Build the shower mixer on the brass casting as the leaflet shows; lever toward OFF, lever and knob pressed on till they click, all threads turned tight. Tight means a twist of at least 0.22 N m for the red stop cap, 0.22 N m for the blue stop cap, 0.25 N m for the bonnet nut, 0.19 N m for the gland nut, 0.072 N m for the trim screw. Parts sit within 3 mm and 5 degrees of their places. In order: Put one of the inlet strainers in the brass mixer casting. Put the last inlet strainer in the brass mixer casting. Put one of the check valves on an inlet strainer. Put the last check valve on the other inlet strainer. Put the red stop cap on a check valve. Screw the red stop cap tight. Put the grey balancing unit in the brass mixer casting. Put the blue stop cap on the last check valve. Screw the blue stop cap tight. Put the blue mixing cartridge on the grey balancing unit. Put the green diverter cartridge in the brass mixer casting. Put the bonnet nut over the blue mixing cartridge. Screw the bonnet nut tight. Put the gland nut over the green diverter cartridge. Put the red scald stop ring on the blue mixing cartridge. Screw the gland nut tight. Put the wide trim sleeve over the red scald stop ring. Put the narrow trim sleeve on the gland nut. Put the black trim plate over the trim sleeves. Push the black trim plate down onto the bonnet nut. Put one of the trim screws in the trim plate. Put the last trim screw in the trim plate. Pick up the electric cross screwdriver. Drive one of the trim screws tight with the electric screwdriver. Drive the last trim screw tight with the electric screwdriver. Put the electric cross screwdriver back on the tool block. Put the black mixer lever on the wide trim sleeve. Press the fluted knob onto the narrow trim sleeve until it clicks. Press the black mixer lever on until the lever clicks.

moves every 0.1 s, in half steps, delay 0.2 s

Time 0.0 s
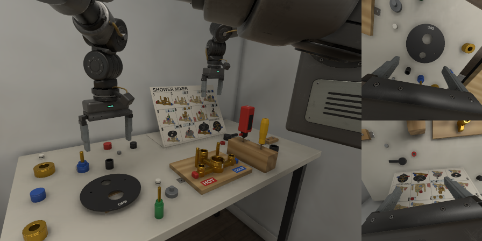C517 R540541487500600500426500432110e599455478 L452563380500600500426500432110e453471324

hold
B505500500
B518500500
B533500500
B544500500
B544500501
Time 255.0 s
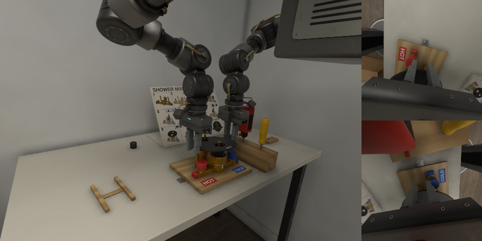C517 R552575427501600500558499418023e587473464 L514575400499600499442500581026e465479378

R494506493 L507506503
R494506493 L507506503
hold
hold
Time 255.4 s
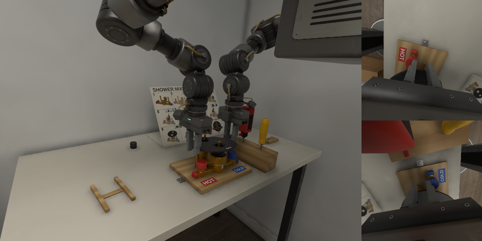C517 R552576427501600500558499418023e587473463 L514576399499600499442500581026e465480378

hold
R493498495 L506498507
R493498497
R492498494 L504498506
L506498502
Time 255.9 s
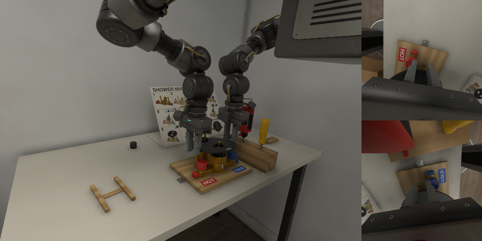C517 R552576427501600500558499418023e587474463 L514576400499600499442500581026e465480378

R494498489 L506498500
R496498490 L509498499
R498498490 L510498502
R499498493 L511498505
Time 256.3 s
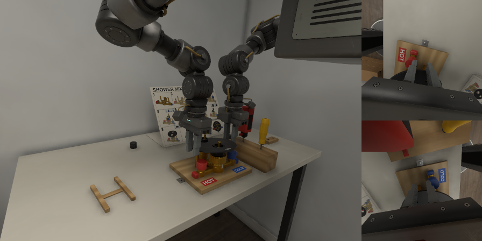C517 R552576427501600500558499418023e586474463 L514576399499600499442500581026e465480377

R499498497 L512500507
R498500499 L511500509
R494500500 L507498509
R492498499 L505498509
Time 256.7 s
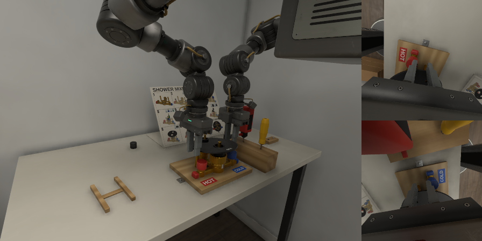C517 R553576427501600500558499418023e587474463 L514577399499600499442500581026e465481378

R489498495 L501498507
R490498494 L502498505
L506498502
R495498491 L508498501
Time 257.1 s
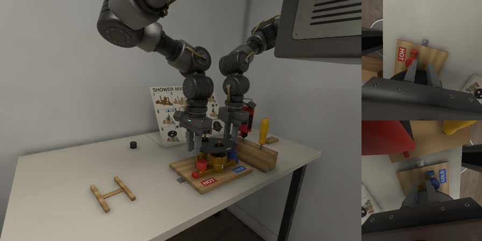C517 R552577427501600500558500418023e587474464 L514577400499600499442500581026e465481378

R497502492 L508502501e501498503
R497504492 L507504503
R496504494
L507500505
